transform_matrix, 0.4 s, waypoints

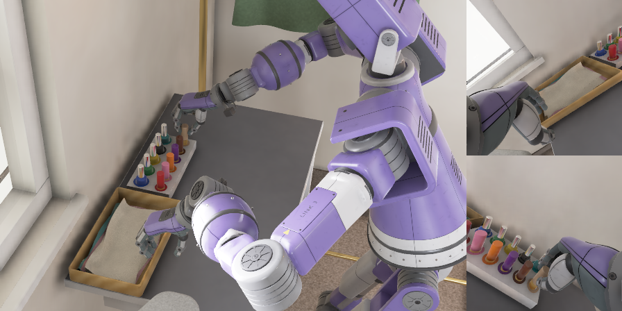R 544 -260 80, 23 2 -97, 97 -1 23, 13, tips 15 33 124, 24 61 125, 6 62 125, -11 43 56. L 441 215 118, 1 0 -100, -100 0 -1, 42, tips 15 -18 124, 21 -75 125, 4 -75 125, -12 -76 122. Base. Camera 66 1254 1281, 17 -76 -63, -97 -25 4
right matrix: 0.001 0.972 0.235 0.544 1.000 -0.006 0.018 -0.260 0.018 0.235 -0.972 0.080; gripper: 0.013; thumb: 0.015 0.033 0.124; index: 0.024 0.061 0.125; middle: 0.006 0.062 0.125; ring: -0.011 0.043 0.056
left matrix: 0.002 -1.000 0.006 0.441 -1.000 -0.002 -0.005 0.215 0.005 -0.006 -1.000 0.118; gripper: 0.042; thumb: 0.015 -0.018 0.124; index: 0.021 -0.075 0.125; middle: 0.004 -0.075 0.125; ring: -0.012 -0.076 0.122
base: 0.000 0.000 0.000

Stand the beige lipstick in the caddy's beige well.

right matrix: 0.002 0.976 0.217 0.544 0.999 -0.012 0.044 -0.262 0.046 0.217 -0.975 0.071; gripper: 0.000; thumb: 0.016 0.043 0.121; index: 0.023 0.055 0.124; middle: 0.006 0.058 0.123
left thumb: 0.015 -0.018 0.125; index: 0.021 -0.075 0.126; ring: -0.012 -0.075 0.122
